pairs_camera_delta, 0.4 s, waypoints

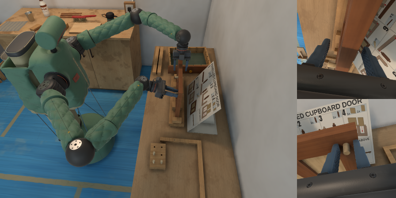R 161 -35 1138, 95 27 14, -11 75 -66, 28. L 211 -200 1274, 0 84 55, 99 6 -10, 64. Base. Camera 1096, -3 -66 -75

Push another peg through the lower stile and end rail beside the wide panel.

R: position x=-42 y=+19 z=-1 rotation rx=+0.6 ry=-3.2 rz=+2.8 | L: position x=-10 y=-57 z=-29 rotation rx=+0.3 ry=+0.2 rz=-0.2 | base forward=+0 left=+0 turn_left=+0.0
